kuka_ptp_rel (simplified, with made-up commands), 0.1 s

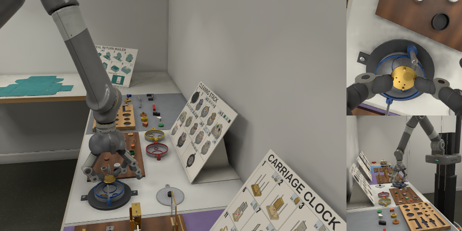R joints -6 40 -28 125 36 29 -60, 460 -134 61, -1 0 -100, 100 -7 -1, 29, tips 0 -28 158, 30 94 176, 0 24 160, -30 94 176. Torso joints 875. Base. Camera 187 -901 613, 52 76 -38, 83 -56 2

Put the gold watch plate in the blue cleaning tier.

PTP_REL {A1 0.21, A2 0.34, A3 0.08, A4 -0.19, A5 0.86, A6 0.09, A7 -0.97}
GRIP(14.8)
